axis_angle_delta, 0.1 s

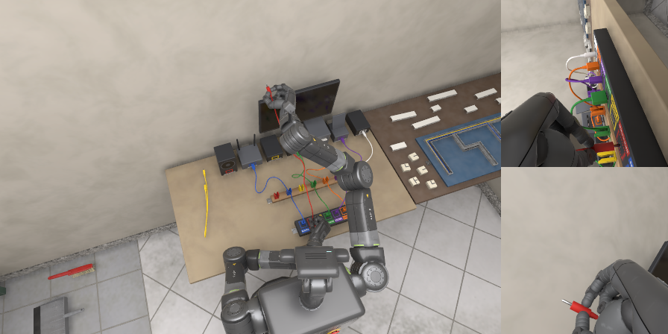R 646 -86 616, 85 49 -19, 50 -86 0, 0, tips 18 35 106, 19 55 108, 7 45 64, -10 42 57, -22 41 52. L 342 -198 75, 88 2 -48, -14 97 -21, 0, tips 12 -36 125, 17 -50 125, 7 -45 63, -10 -43 56, -22 -42 51. Base. Camera -59 171 1461, 47 -12 -88, -31 -95 -4

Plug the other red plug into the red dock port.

right position: 0.0 0.0 0.0; gripper: 0.0; thumb: 0.1 0.4 -0.2; index: 0.1 -0.4 -0.2; middle: 0.0 0.0 0.0; ring: 0.0 0.0 0.0; little: 0.0 0.0 0.0
left position: 0.0 0.1 -0.2; rotation: 0.82 0.57 0.12 0.3; gripper: 0.0; thumb: 0.4 -1.9 -0.6; index: 0.3 1.7 -0.7; middle: 0.0 0.0 0.0; ring: 0.0 0.0 0.0; little: 0.0 0.0 0.0
base: 0.0 0.0 0.0
